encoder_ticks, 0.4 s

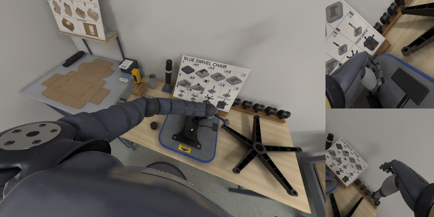R joints 62 86 -33 110 94 -61 5, 510 -386 534, 33 12 -94, 88 32 35, 94, tips 15 -8 124, 21 101 125, 4 101 125, -13 102 122, -27 99 105. L joints 55 -5 -88 58 26 -50 58, 567 -147 67, 0 -3 -100, -92 39 -1, 0, tips 17 -35 107, 19 -55 108, 7 -44 69, -10 -41 61, -21 -40 55. Torso joints 730. Base. Head 21 57. Camera 116 25 729, 51 20 -84, 36 -93 0
2758,3031,1674,3301,3119,1350,2108,94,15,-8,124,21,101,125,4,101,125,-13,102,122,-27,99,105,2676,1997,1047,2709,2344,1474,2709,0,17,-35,107,19,-55,108,7,-44,69,-10,-41,61,-21,-40,55,730,0,0,2048,2286,2694

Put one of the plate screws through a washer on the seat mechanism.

2759,3031,1675,3301,3119,1349,2108,94,15,-8,125,21,101,125,4,101,125,-13,102,122,-28,101,104,2668,1969,1040,2694,2274,1382,2901,0,18,-38,106,20,-52,107,7,-44,68,-10,-41,62,-21,-40,56,730,0,0,2048,2284,2693
